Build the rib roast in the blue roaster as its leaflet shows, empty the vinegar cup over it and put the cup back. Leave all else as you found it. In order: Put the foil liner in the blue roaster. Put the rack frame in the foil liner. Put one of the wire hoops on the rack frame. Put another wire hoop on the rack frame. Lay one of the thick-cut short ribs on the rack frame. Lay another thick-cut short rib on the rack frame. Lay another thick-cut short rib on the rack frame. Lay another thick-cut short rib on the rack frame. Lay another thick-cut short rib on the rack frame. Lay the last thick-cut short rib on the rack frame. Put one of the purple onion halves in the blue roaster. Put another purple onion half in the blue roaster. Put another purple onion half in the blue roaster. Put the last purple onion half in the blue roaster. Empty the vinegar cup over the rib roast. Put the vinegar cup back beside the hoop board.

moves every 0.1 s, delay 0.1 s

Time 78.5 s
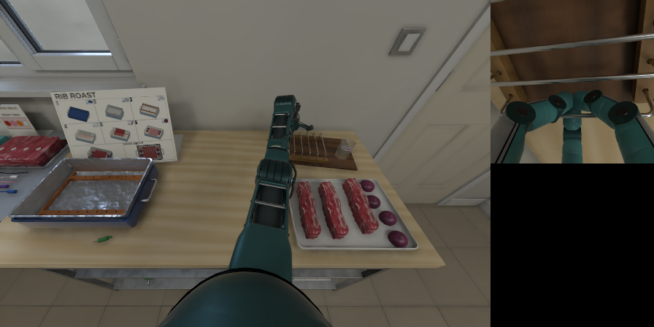C547 R540630408489598518427504432000t500493654i507504654m493504653e519590323 E500547

R494494501
R494493500i491495495m508496496
R495484500t500507497m507496497
R498471500t500506497i492496496m506497497
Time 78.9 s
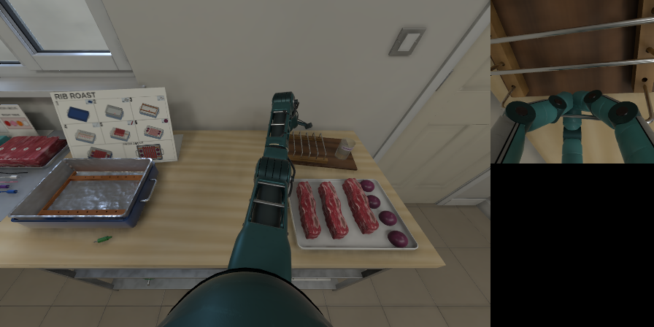C547 R538628408489598518427504432000t500493653i507504654m494504653e518589324 E500547

R497459499
R492453497499499500500t500505498i493496497m505497497
R479460493
R463476488499498499500
